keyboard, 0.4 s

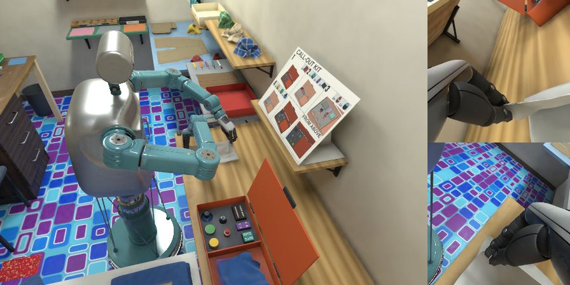R -141 922 998, -13 97 -20, -31 15 94, 0, tips 9 42 125, 21 44 124, 9 54 128. L 92 923 1052, 26 96 -11, -62 25 74, 0, tips 15 -40 125, 22 -50 126, 6 -46 125. Base. Camera 1012, 0 66 75, 100 0 0

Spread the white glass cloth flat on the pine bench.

R> a8 f22 w26 k5 q1 l1 L> a8 f22 w28 k5 e1
